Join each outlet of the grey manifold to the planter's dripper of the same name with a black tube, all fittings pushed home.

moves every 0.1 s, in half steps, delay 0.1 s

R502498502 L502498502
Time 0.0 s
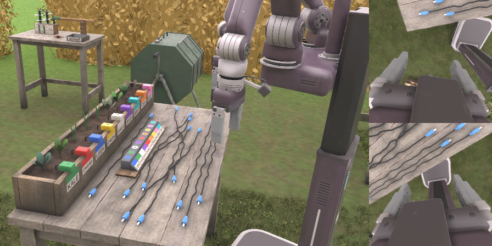C523 R543618629501600500553500585094e572497632 L532604479500600499553501585094e554489513

B501502505
B503507518
B506514534
R498500496 B508520549
B509525559
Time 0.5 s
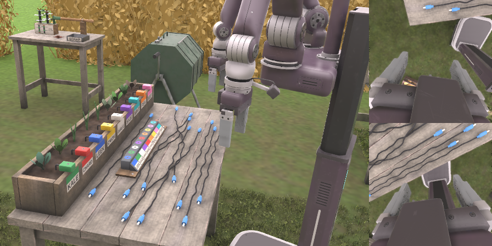C523 R537618621501600500546500589094e567497627 L537603471500600499547501589094e555489507

B510527564
B510527564
B509525559
B508521550
B506514536
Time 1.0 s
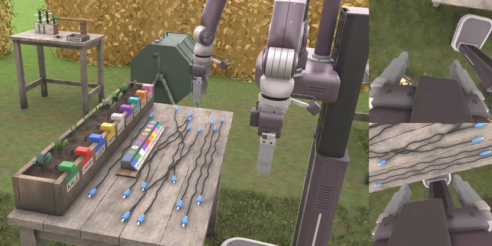C523 R519618590501600501524499597094e548497604 L554604444500600499525500597094e564489484

B503507520
hold
hold
hold
hold
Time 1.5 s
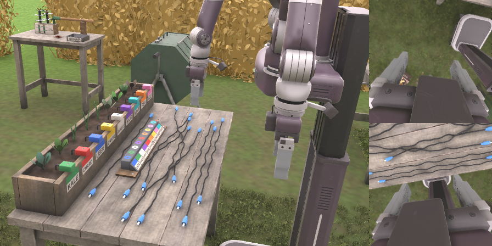C523 R517618584501600500519500598094e543497596 L560603440500600499519501598094e568489479

hold
hold
hold
hold
hold
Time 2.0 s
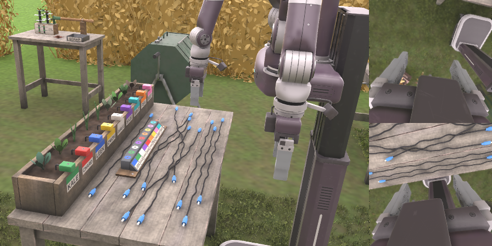C523 R517618583501600500519499598094e543497596 L560604439500600499520501598094e568489478

R501506503e501508498 L501506503e499510497
R500520500e501522498 L502520501e499524497
R502534501e501536498 L500534500e501536498
R502544501e499544497 L500544500e499544497
R501552503e495552496 L501552503e498550493
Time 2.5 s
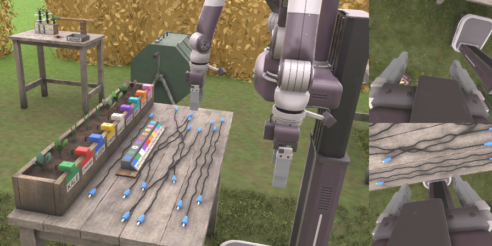C523 R517625583501600500519499598094e543504596 L560611439500600499520501598094e568496478

R501548503e497548497 L501546503e499546496
R501542503e499542497 L501540503e500542500
R501538503e501540498 L501536503e500540500
R501538503e501540498 L502536501e500540500
R502538501e501540498 L502538501e500542500
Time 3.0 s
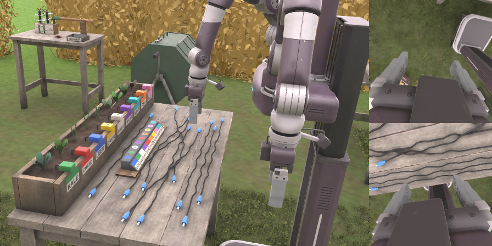C523 R517637584501600500519499598094e542515596 L560623439500600499519501598094e568506477

R502538501e503540499 L501538503e500542500
R501538503e502540501 L501536503e500540500
R501532503e504534501 L502530501e501536503
R502518501e506522502 L501518503e502526505
hold
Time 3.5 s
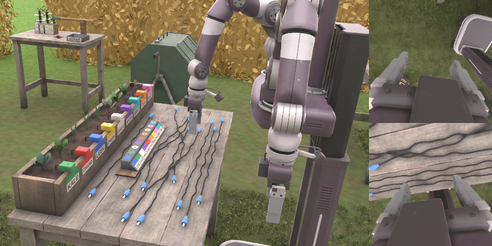C523 R517647584501600500519500598094e543526596 L560633439500600499519501598094e568518478

hold
hold
L502500501
R499500502
R497500508500498500460 L496498505500502500460
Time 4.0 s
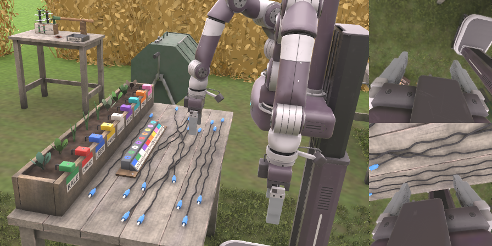C523 R517647583501600500519499598094e543526596 L560633439500600499519501598094e568518478

R495496520500494500460 L485498512500508500460
R488494536502488501460 L471498522501514498460
R477494560504480501469 L452500534503524497469
R469496578505472504500 L435502541503532497500
R464496587505468504500 L427504547503536497500
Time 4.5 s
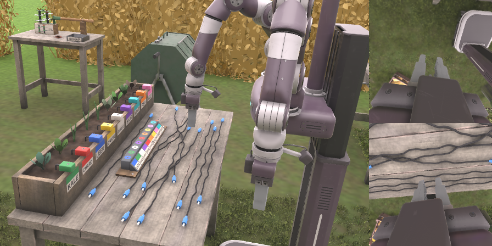C523 R513646593500600502507498600023e542526601 L551633445502600501534499594023e564518480

R462498591506468502500 L426506548501536496500
R465498589508468503500 L427506547501536498500
R467498588509468503500 L427506547501538498500
R466500586509468503500 L427508547501538498500
R466500586509468503500 L425508546500538500500
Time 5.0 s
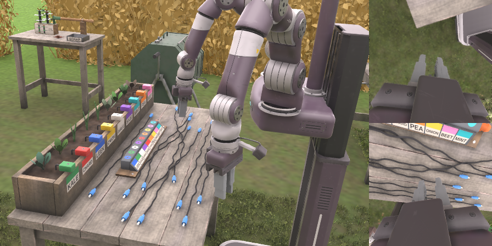C523 R503646617496600506476493597023e538526615 L530635457507600500564496577023e550519486

R467500584509468503500 L422508547497538501500
R470502581509468503500 L422510549497538501500
R469502578509468503500 L422510549497536503500
R470502574511468504500 L419510550496536505500
R471502572512468502500 L414512553494538504500
